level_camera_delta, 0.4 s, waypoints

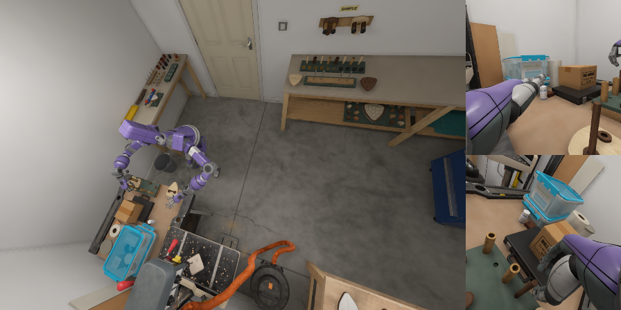R -1305 1376 333, 0 100 0, 8 0 -100, 26, tips 15 26 124, 23 67 125, 6 68 125, -10 40 66. L -876 1454 228, -65 75 9, 53 37 76, 30, tips 56 -104 74, 27 -144 97, 4 -153 102, -18 -144 97. Base. Camera 1553, -20 90 38, 98 21 0

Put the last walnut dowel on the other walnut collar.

R501591498500500500499t500500500i500500500m500499500r500499500 L500500500500500500501t500500500i500501500m500500500r500499500
